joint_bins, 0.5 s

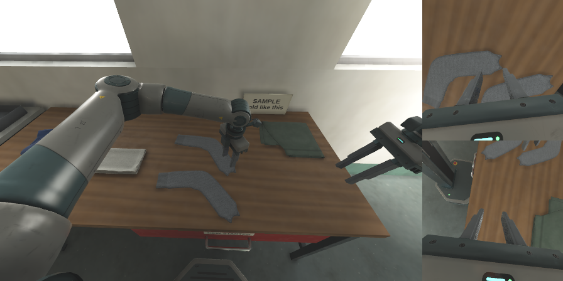R joints 94 89 -91 120 -67 80 -60, 420 -417 1020, 0 42 -91, 100 0 0, 46. L joints 89 7 -102 95 -96 80 29, 556 -62 894, 6 4 -100, -87 -49 -7, 52. Torso joints 722. Base. Head 2 46. Camera 135 0 1448, 69 3 -72, 4 -100 0

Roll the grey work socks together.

128 128 128 128 128 128 128 92 111 121 119 112 114 117 124 104 128 128 128 128 128 128
